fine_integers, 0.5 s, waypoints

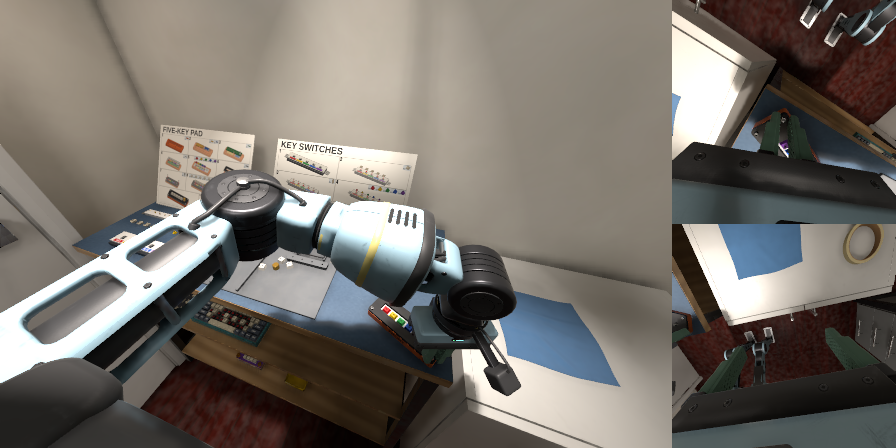R 415 -377 201, 0 0 -100, 0 -100 0, 110. L 426 -82 35, 0 0 -100, -31 95 0, 12. Base. Camera 195 28 470, 76 25 -60, 32 -95 0
41462,-37747,20050,31412,-10,4,11000,42607,-8233,3457,-4952,30991,-18,1223,0,0,0

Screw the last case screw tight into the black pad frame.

41454,-37759,20013,31412,-8,4,11000,42577,-8253,3427,-20105,24149,-5,1223,-51,36,-3
